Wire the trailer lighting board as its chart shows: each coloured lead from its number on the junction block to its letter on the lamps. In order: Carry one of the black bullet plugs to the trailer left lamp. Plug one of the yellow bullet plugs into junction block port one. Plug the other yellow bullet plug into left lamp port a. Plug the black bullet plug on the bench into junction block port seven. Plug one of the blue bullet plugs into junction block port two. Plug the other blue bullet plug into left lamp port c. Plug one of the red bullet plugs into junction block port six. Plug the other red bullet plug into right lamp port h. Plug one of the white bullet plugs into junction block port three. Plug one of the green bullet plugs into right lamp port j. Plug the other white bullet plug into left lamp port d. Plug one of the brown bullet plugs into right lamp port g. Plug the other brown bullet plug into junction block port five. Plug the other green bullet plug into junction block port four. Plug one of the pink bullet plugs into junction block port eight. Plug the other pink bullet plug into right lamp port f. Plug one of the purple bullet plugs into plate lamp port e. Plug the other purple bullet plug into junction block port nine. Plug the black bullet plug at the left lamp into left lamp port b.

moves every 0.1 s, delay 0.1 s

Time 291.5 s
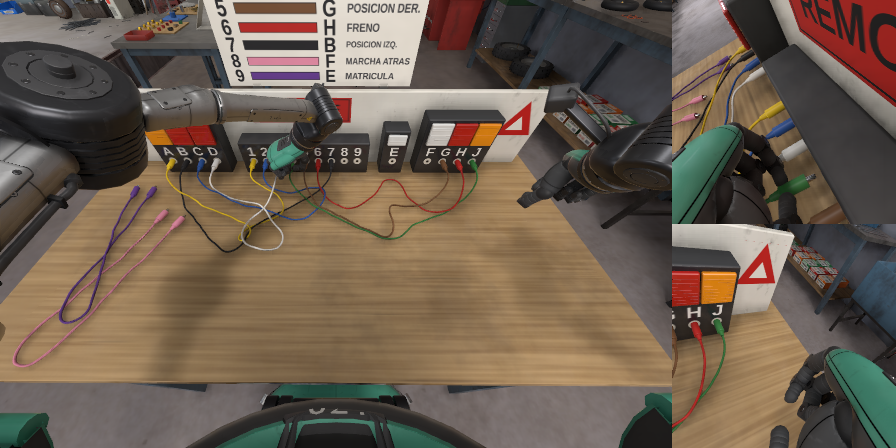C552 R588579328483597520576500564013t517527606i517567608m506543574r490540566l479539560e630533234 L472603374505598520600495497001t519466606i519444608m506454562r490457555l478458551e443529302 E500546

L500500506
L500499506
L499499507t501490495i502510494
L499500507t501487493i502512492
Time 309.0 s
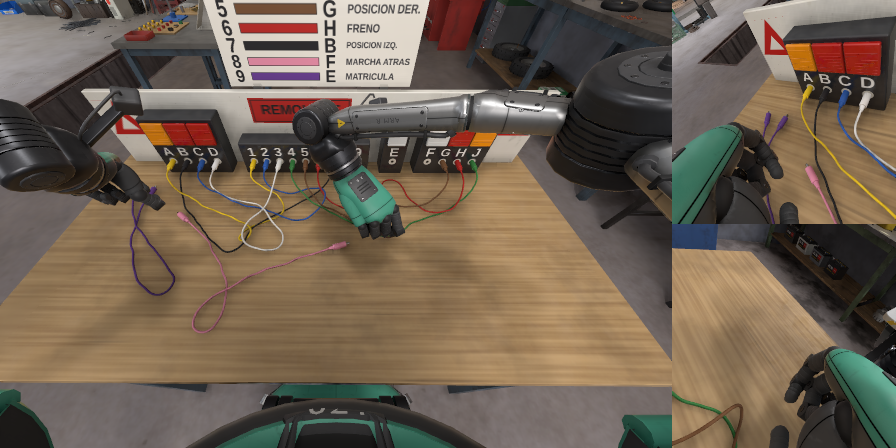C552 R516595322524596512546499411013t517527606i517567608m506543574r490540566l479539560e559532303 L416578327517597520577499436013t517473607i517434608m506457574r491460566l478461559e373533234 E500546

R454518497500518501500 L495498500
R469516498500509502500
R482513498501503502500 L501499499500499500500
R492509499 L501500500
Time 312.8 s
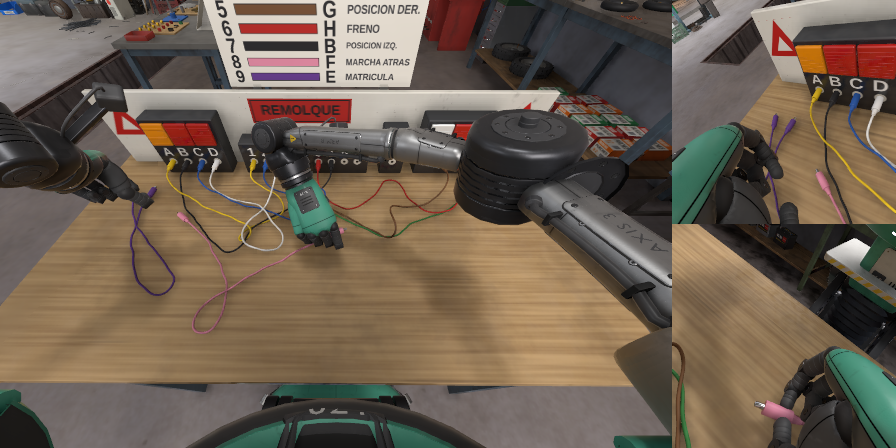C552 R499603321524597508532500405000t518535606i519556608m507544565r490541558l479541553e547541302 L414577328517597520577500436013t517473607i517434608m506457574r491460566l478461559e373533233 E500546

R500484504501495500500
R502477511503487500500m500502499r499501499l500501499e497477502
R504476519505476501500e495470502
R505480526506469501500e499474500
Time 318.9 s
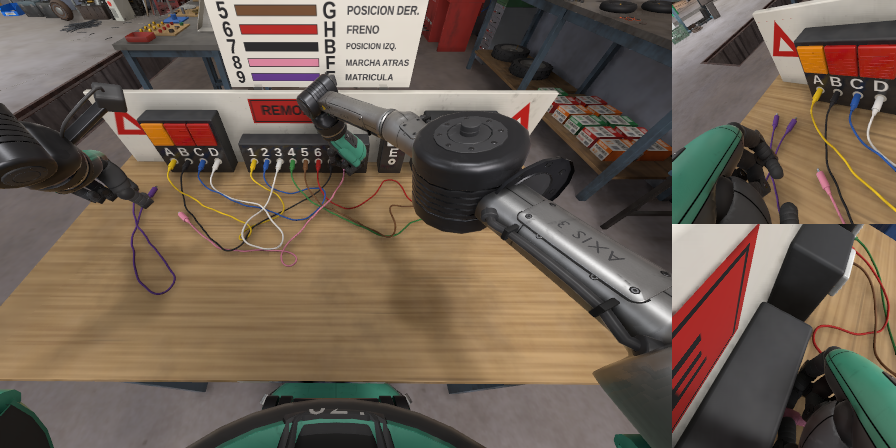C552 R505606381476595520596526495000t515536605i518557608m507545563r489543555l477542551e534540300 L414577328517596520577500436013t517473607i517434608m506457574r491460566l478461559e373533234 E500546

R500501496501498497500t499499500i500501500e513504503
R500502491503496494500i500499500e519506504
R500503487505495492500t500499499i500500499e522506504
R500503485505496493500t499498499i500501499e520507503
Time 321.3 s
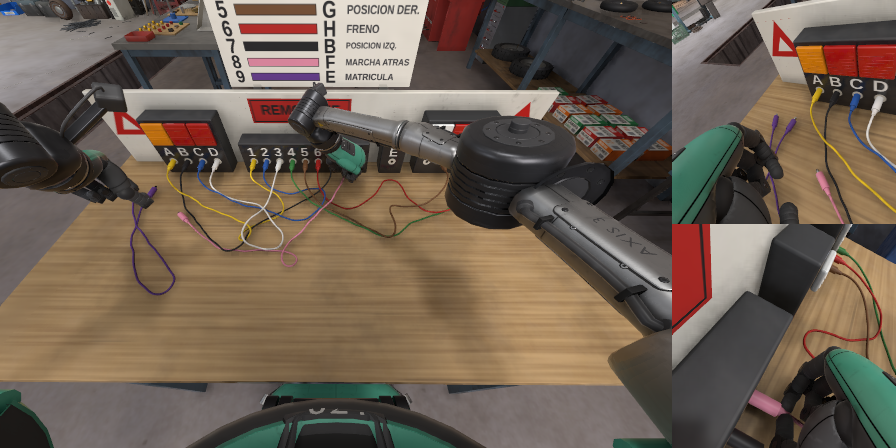C552 R506606376484595525599516503000t517538605i519553607m507544566r491540558l479540553e544543302 L414577328517596520577500436013t517473607i517434608m506457574r491460566l478461559e373533234 E500546

R501500508m500501498r499501499l500501499
R500501508
R499500509
Rm500501499r500501499l500501499
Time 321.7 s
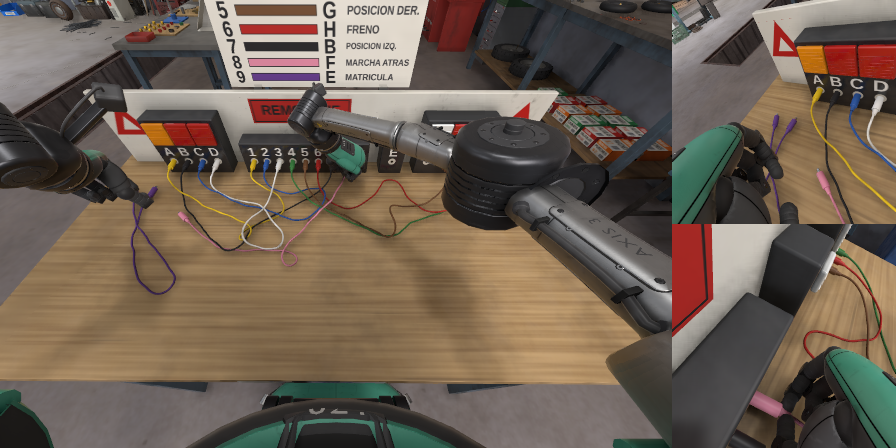C552 R506607376485595526599515503000t516538605i519553607m507544563r490541557l479541552e543543302 L414577328517596520577500436013t517473607i517434608m506457574r491460566l478461559e373533234 E500546

R500499508
R501499508
hold
hold
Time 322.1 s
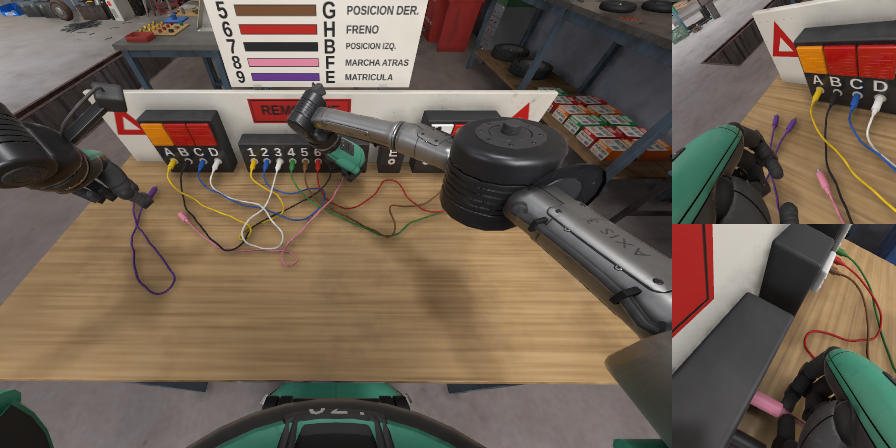C552 R505607376485595526599515503000t516539605i519554607m507545562r490542556l478542551e543543302 L414577328517596520577500436013t517473607i517434608m506457574r491460566l478461559e372533234 E500546

hold
R501500504 L500503504500493500500
R501500501t505519488r500501500 L500506506500485500500
R500500500t504514492i503486491m500499503r500500502l500499501 L500509509500475500500
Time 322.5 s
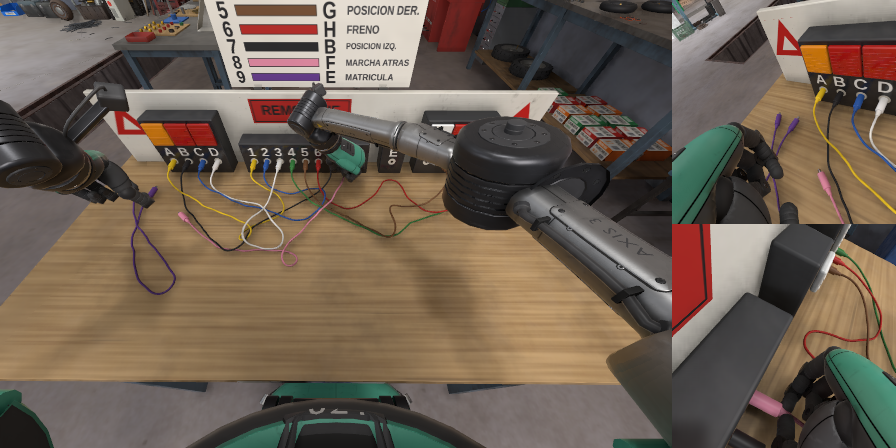C552 R506607376485595526599515503000t516538605i519553607m507545562r490542556l478542551e544543302 L414577328516596522581500441013t517473607i517434608m506457574r491460566l478461559e373533235 E500546

R500499501t502504498i501497497m500498507r500499506l501498505 L500511510500467501500
R500498501t501496501i499506500m500499507r500497506l500499506 L500512510500463501500
R501496500t501495501i499507500r500498507l501498507 L501513509500462501500e518486553
R502490497t501495502i499507501 L500513509500463500500e521488548
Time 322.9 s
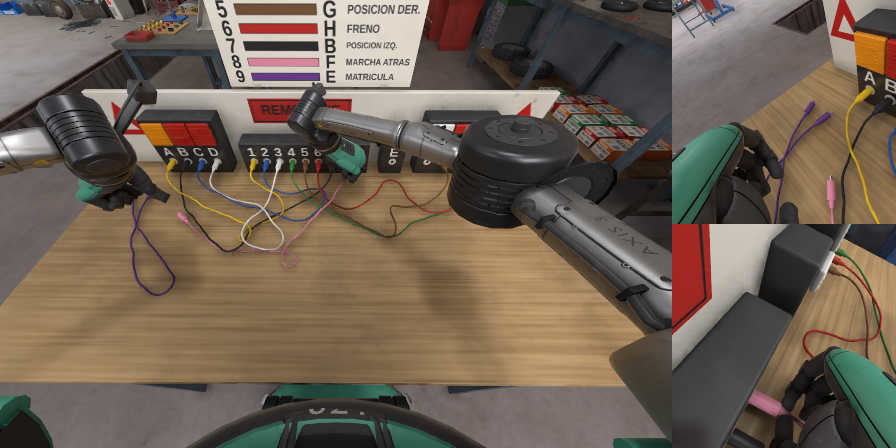C552 R506606375485595526599515503000t517536606i518558607m507544569r490540562l478540557e546542301 L413583331504596526599500488013t517473607i517434608m506457574r491460566l478461559e378527256 E500546

R504484493t500497501i499503501m499500502r500501503 L500513510500463501500
R507480486500498500500t500499500r500500502l500500501 L500515510500462501500
R513479480500496500500t500497500i500502500m500500502r500500501 L501517510500462501500e526500539
R527477472499492498500t499494500i499505500m500500502 L501519511500463500500e528496536
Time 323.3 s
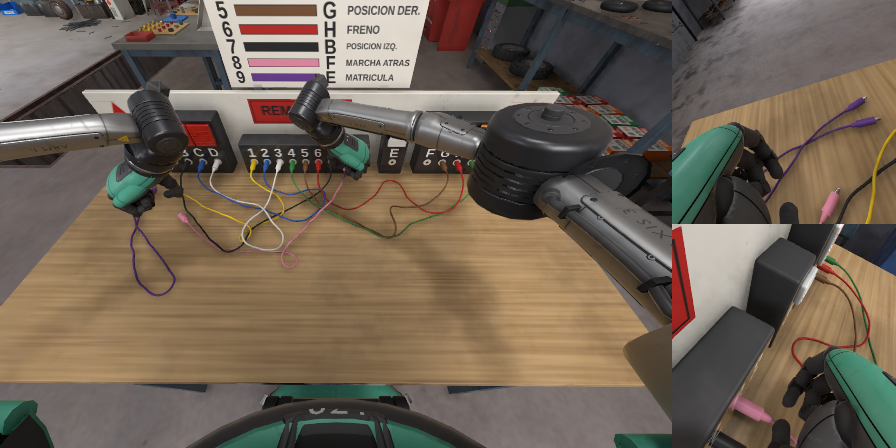C552 R508600371484595526599515505005t518533606i518562608m506544571r490540566l479539559e551540302 L413588335491597525594500533013t517473607i517434608m506457574r491460566l478461559e385526269 E500546

R542475467499489497500m500500502 L500520512500465500500e528499532
R553477465500486497500m500500502 L500522511500471500500
R557480465500485497500t500499500 L500523508501479500500
R559484466500484496500m500500501 L499520504501489500500
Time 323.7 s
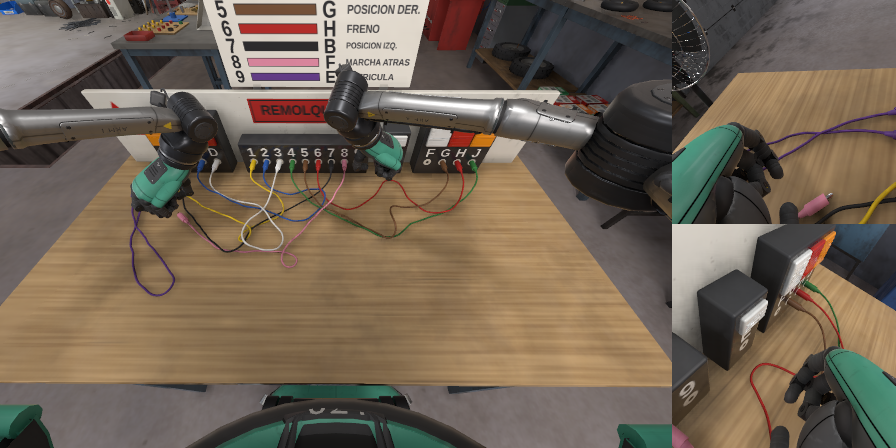C552 R527590357483596524597511523013t517527607i517567608m506544574r490540566l479539559e583533298 L412598340481597518569500573013t517473607i517434608m506457574r491460566l478461559e397528283 E500546

R559486468500484496500 L499514503
R560487469500484496500 L499507501500500500500
R561488469500485496500
R561489469501485496500
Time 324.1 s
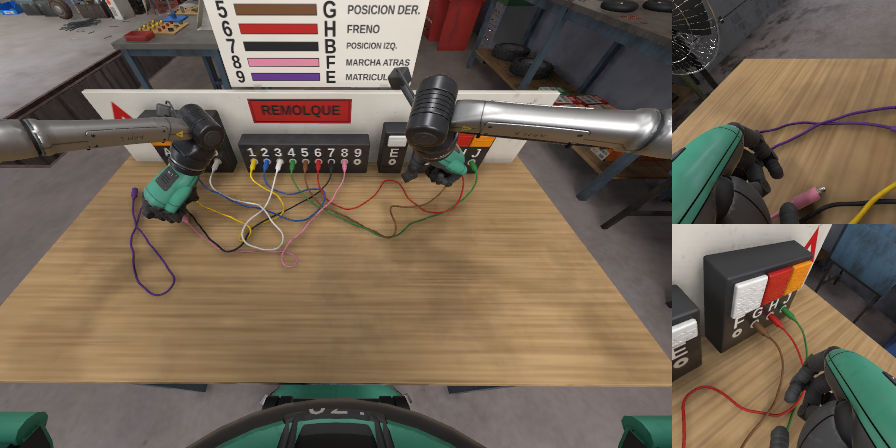C552 R551585345483596521590506544013t517527606i517567608m506544574r490540566l479539559e609529280 L412602340481597517566500575013t517473607i517434608m506457574r491460566l478461559e398529285 E500546

R560490470501485497500
R561491471501486497500
R560491473501488497500
R551493477501491498500
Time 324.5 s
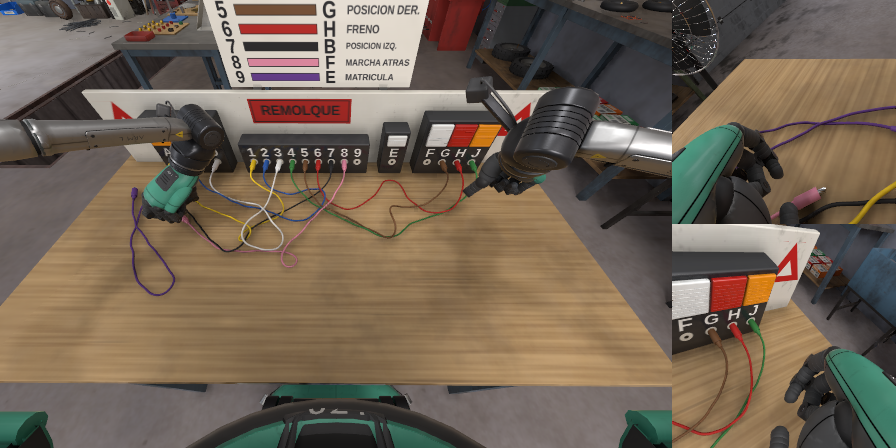C552 R572581335483597520581502559013t517527606i517567608m506544574r490540566l479539559e623530259 L412602341481597517566500575013t517473607i517434608m506457574r491460566l478461559e398529285 E500546

R539494482501494499500
R526497488
R516498493
R508499497
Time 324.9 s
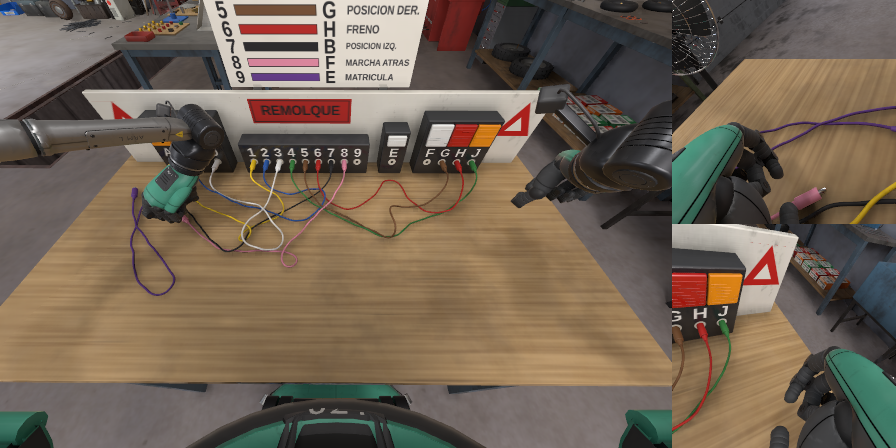C552 R586579328483596520576500565013t517527606i517567608m506544574r490540566l479539559e629532236 L412602341481597517566500575013t517473607i517434608m506457574r491460566l478461559e398529285 E500546

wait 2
R500500500
hold
L496503504
L489508510
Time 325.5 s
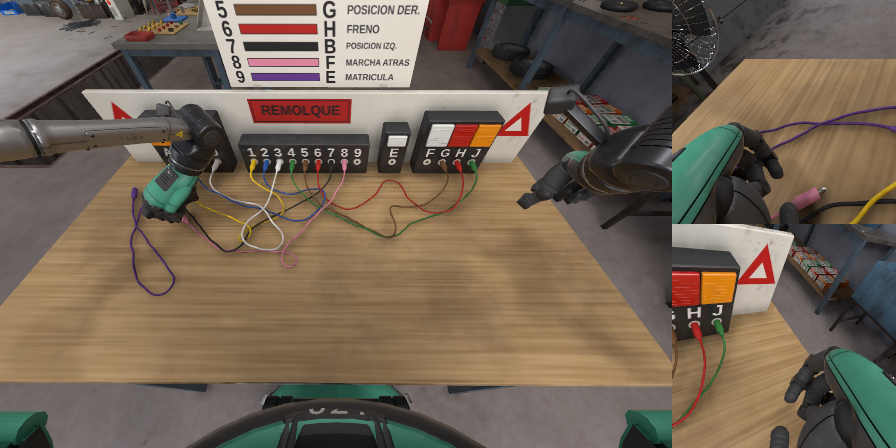C552 R588579328483596520576500565013t517527606i517567608m506544574r490540566l479539559e630532234 L412602341481597517566500575013t517473607i517434608m506457574r491460566l478461559e398529285 E500546

L484514514500499500500
L484518514
L488519510
L494518505
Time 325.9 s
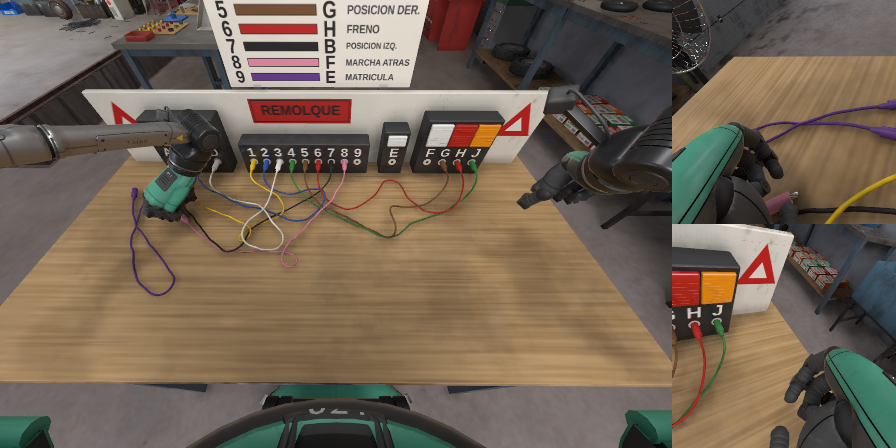C552 R588579328483597520576500564013t517527606i517567608m506544574r490540566l479539559e630532234 L407608346481597517565500576013t517473607i517434608m506457574r491460566l478461559e400532286 E500546

L498514502
L500510500
L501505498
L504503496
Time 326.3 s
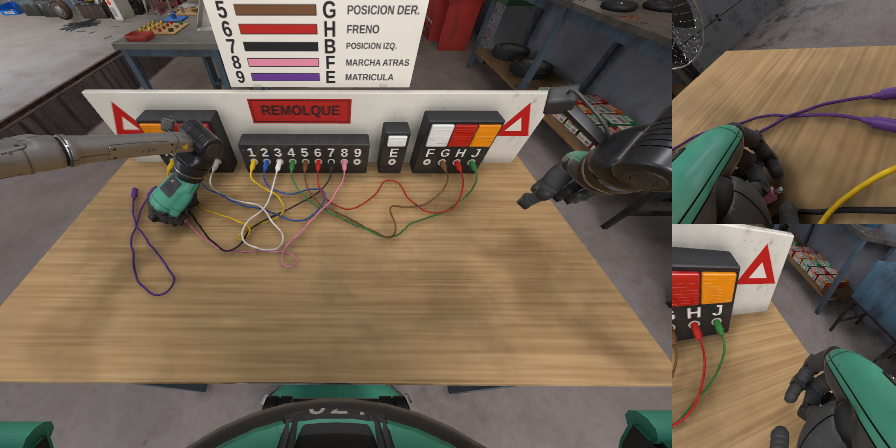C552 R588579328483596520576500564013t517527606i517567608m506544574r490540566l479539559e629532234 L406613347481597517566500576013t518473606i517434608m506457574r491460566l478461559e402535288 E500546

L507502493
L511502490t497500501
L513502488
L512502488t495500501
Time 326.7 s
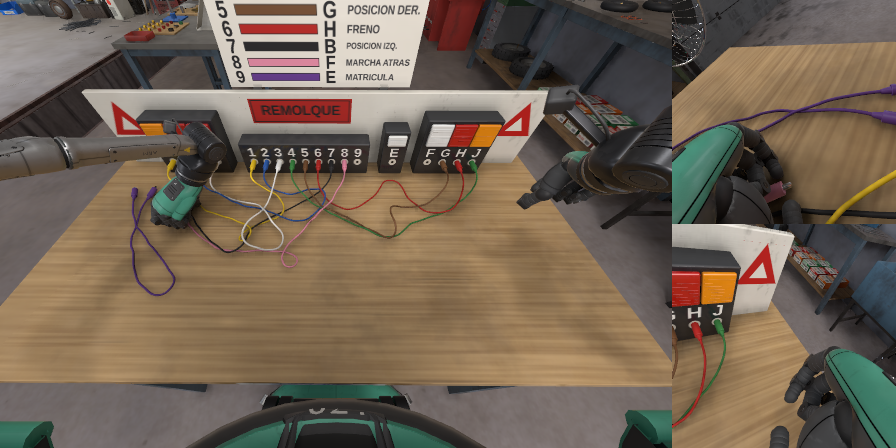C552 R588579328483597520576500565013t517527606i517567608m506544574r490540566l479539559e630532234 L409613344480596518565499576013t521473606i517434608m506457574r491460566l478461559e401535287 E500546

L509502490t493499500
L506502493t491498500
Lt489497499
Lt488497498
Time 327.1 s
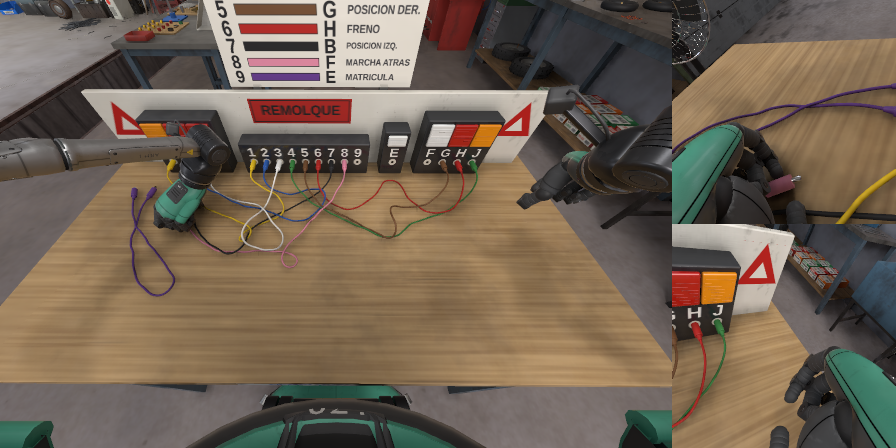C552 R588579328483597520576500565013t517527606i517567608m506544574r490540566l479539559e630532234 L411613343480596518565499576015t523475608i517434608m506457574r491460566l478461559e401534286 E500546

Lt487496498
Lt486495497
Lt486495497
L504502491t486495497
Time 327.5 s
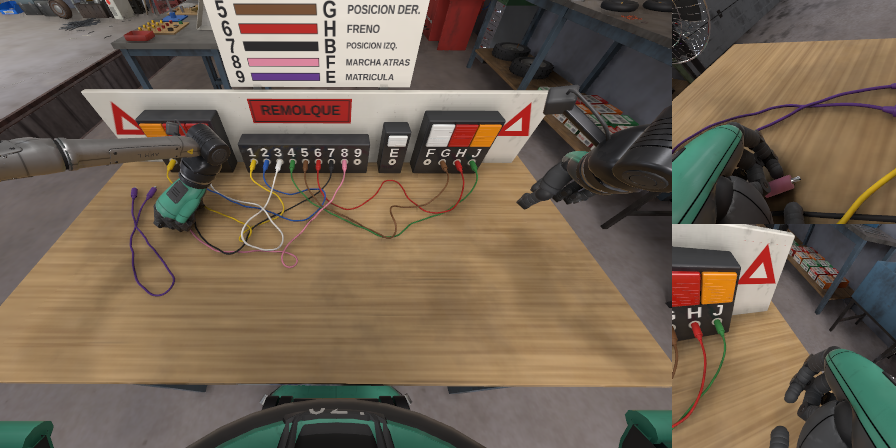C552 R588579328483597520576500565013t517527606i517567608m506544574r490540566l479539559e630532234 L411613343480596518565499576015t521475607i517434608m506457574r491460566l478461559e401534286 E500546

L506501486t487495497
L505500487t492496498
Lt497499500
Lt501500501
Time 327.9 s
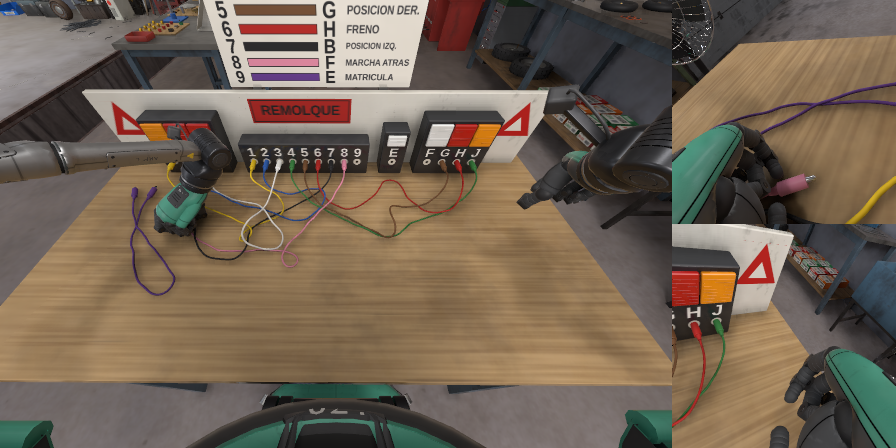C552 R588579328483596520576500565013t517527606i517567608m506544574r490540566l479539559e629532234 L412613339481597517565499576009t508469604i517434608m506457574r491460566l478461559e399534286 E500546

Lt504501502
Lt508498503i500505500
Lt508498502
Lt506498502
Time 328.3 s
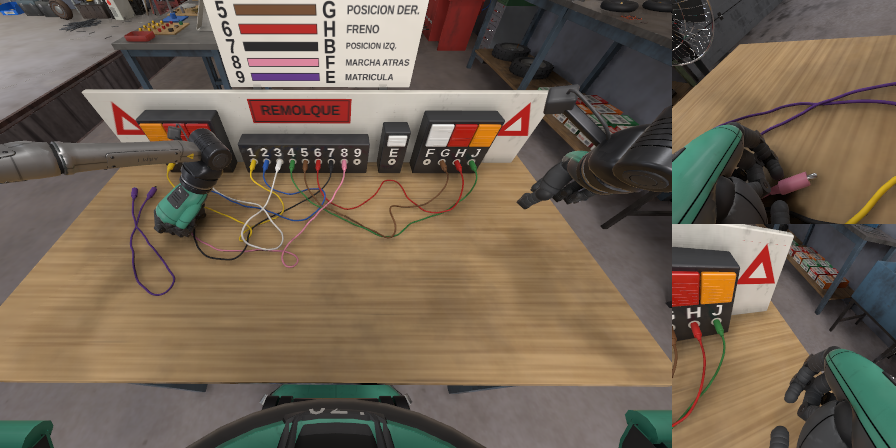C552 R588579328483596520576500564013t517527606i517567608m506544574r490540566l479539559e629532234 L412613339481597517566500575006t514468605i518437608m506457574r491460566l478461559e399534286 E500546

L500501500t504498501i501505500
Lt502499501i501505500
Lt501499501i501505500
Lt500498501i500501500
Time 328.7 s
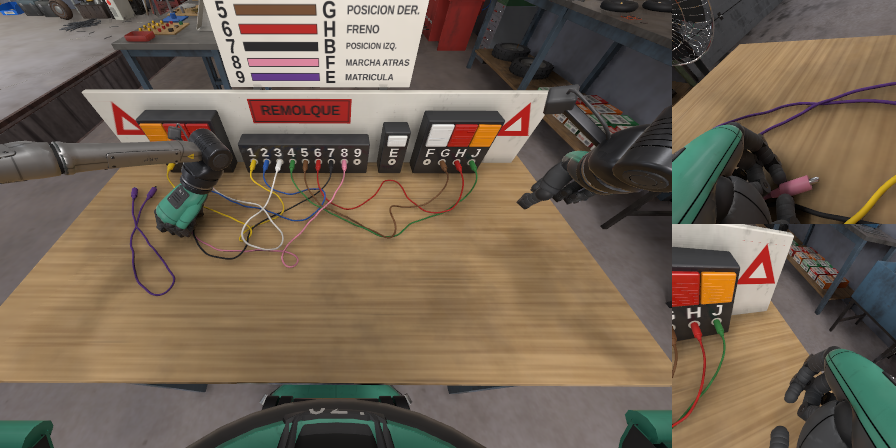C552 R588579328483596520576500564013t517527606i517567608m506544574r490540566l479539559e629532234 L413613339481597517566500575002t517466606i519441608m506457574r491460566l478461559e399534286 E500546

Lt501497498i501505497
L499501500t501489494i502513493m500500497r499500497l501500498
Lt503482488i504520487
Lt503480487i505520486m500500497r500500497l501499497
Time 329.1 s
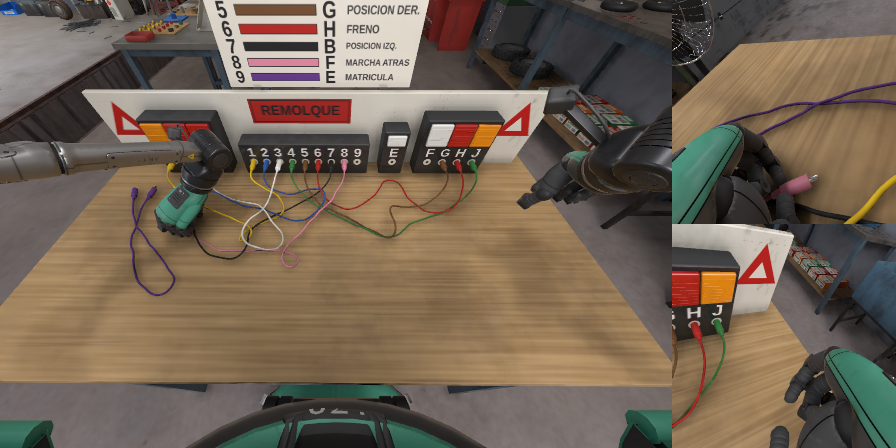C552 R588579328483597520576500564013t517527606i517567608m506544574r490540566l479539559e630532234 L413613339481597517566500575000t518465605i518443608m506457572r490460564l479461558e399534285 E500546

Lt503479488i505520486m500500497r500500497
Lt502483491i504517489m500500497l501499498
Lt501488494i503513493m500500497r500500497l500500498
L500499500m500500497r500500497l500500498
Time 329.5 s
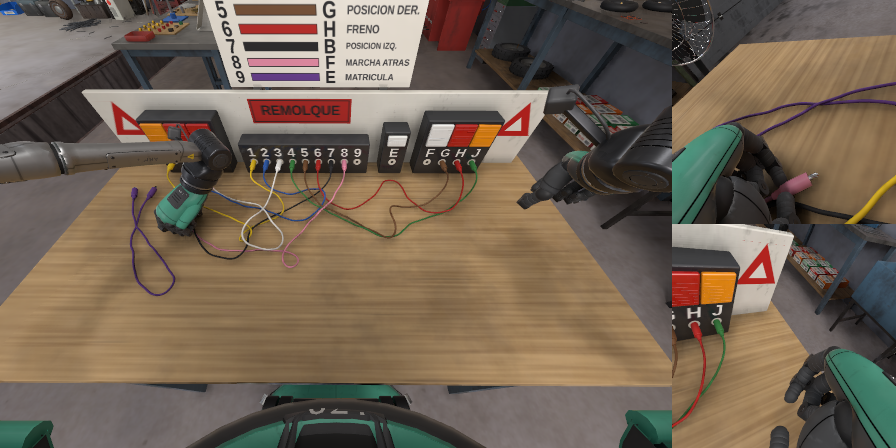C552 R588579328483596520576500565013t517527606i517567608m506544574r490540566l479539559e629532234 L413613339481597517566500575000t518464606i518443608m506457569r490460561l479460555e399534286 E500546

L500498500t501486492i503515491m500500497l500500498
L501494499t502483490i504517489m500500497r500499497l500499498
L501490499t501488493i503513492m500500497l500499498
L502485499t501490495i502511494r500499498l500499498
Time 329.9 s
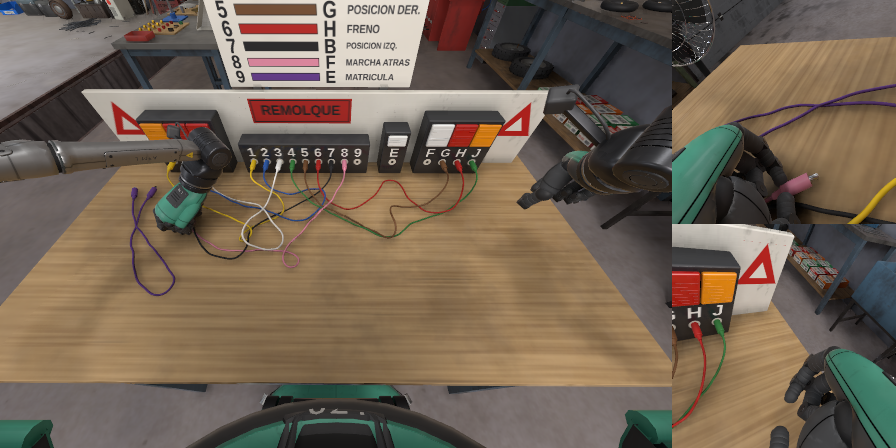C552 R588579328483597520576500565013t517527606i517567608m506544574r490540566l479539559e630532234 L413611339481597517566500575000t518465606i518443608m506457565r490459558l478459553e399534285 E500546

L502481498m500499498r500499498
L503478498l500499499
L502477498
L502482499m500499500r499498500
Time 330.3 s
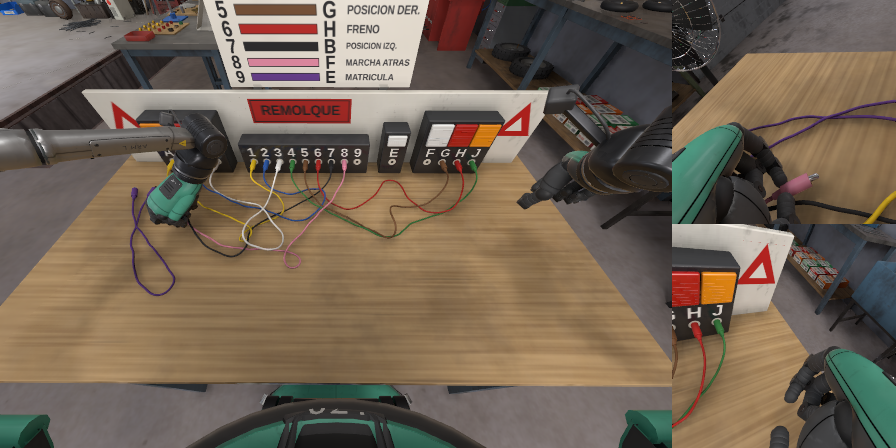C552 R588579328483597520576500565013t517527606i517567608m506544574r490540566l479539559e630532234 L414603338481597517566500575000t518465606i518443609m506456563r490458556l478458551e397530284 E500546

hold
hold
L500500500
hold
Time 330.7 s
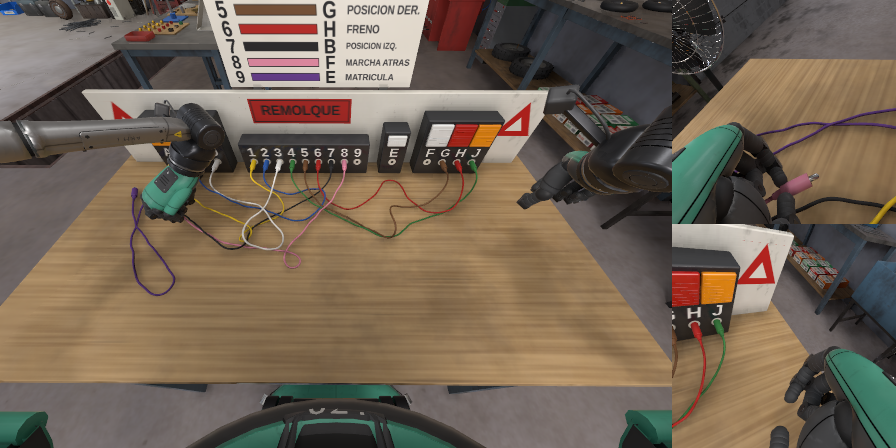C552 R588579328483597520576500564013t517527606i517567608m506544574r490540566l479539559e630532234 L414601338481597517566500575001t518465606i518443609m506455563r490457556l478458551e397529283 E500546

hold
hold
L506490499500501500500e503488502
L516481498500503500500e506479503
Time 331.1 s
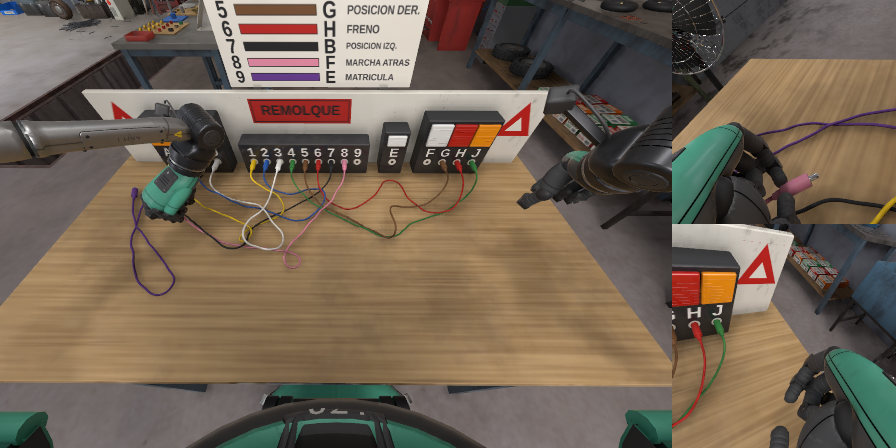C552 R588579328483597520576500564013t517527606i517567608m506544574r490540566l479539559e630532234 L414601338481597517566500575001t518465606i518443609m506455563r490457556l478458551e397529283 E500546

L535477496500507500500t501488494i503512493e514473508
L550482493500511500500t500489494i502511493e521478513
L560490492500513500500e526487517
L563496492500513500500e533486519
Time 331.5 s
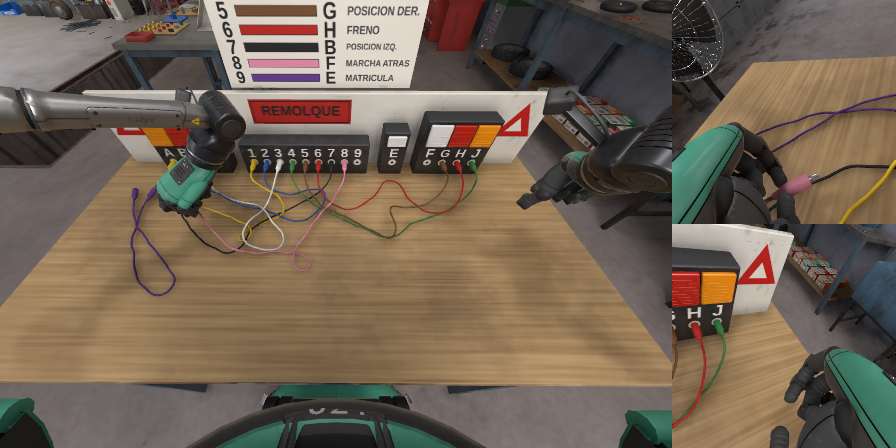C552 R588579328483597520576500564013t517527606i517567608m506544574r490540566l479539559e630532234 L429593336482596520574500568001t518465606i518443609m506455563r490457556l478458551e402521287 E500546

L563501492500513500500t501487493i503513492e540489521
L562503492501512500500t501488494
L562507491500512500500t501489494i502512493e543499518
L562510491500512500500i502511493e549496516
